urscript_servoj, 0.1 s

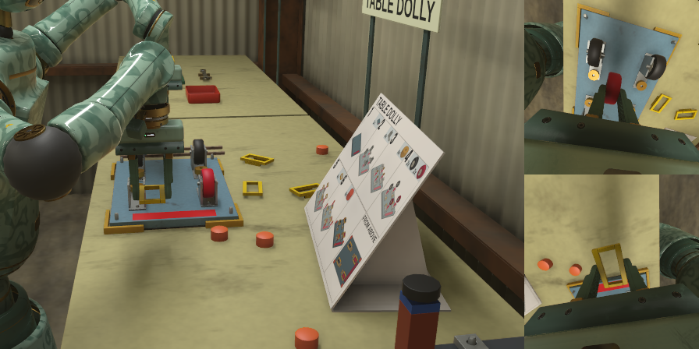R joints 103 66 -70 133 -127 130 111, 402 -269 112, 0 -1 -100, -100 1 0, 42. L joints 147 23 -113 116 148 -85 14, 422 71 149, 0 0 -100, 100 0 0, 22. Torso joints 190. Base. Camera 394 -1287 495, 18 93 -33, 98 -19 2
servoj([1.7956, 1.1512, -1.2289, 2.3161, -2.2094, 2.2744, 1.9414]) # right
rq_move(157) # right
servoj([2.5643, 0.4043, -1.9744, 2.0307, 2.5766, -1.4810, 0.2501]) # left
rq_move(205) # left
set_torso([0.190])
set_base([0.000, 0.000, 0.0000])

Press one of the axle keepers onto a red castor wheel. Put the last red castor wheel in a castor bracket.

servoj([1.7932, 1.1230, -1.2172, 2.3274, -2.1964, 2.2792, 1.9751]) # right
rq_move(180) # right
servoj([2.5685, 0.2429, -1.9368, 1.9666, 2.6063, -1.4206, 0.3053]) # left
rq_move(255) # left
set_base([0.000, 0.000, 0.0004])
